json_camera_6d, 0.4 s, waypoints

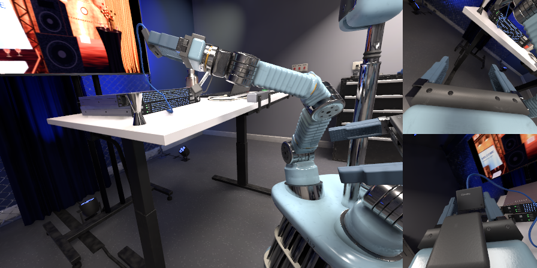R -109 -232 472, -95 -31 7, 10 -6 99, 63. L 246 32 318, -81 19 56, 36 -60 71, 94. Camera 1024, -8 -96 -26
{"right": {"position": [-0.109, -0.232, 0.472], "rotation": [0.306, -0.948, -0.086, 0.098, -0.058, 0.994], "gripper": 0.063}, "left": {"position": [0.246, 0.032, 0.318], "rotation": [-0.472, -0.776, -0.419, 0.358, -0.603, 0.713], "gripper": 0.094}}

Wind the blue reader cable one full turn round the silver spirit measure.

{"right": {"position": [-0.132, -0.196, 0.415], "rotation": [0.110, -0.994, -0.013, -0.115, -0.026, 0.993], "gripper": 0.056}, "left": {"position": [0.246, 0.031, 0.318], "rotation": [-0.471, -0.777, -0.418, 0.359, -0.601, 0.714], "gripper": 0.094}}
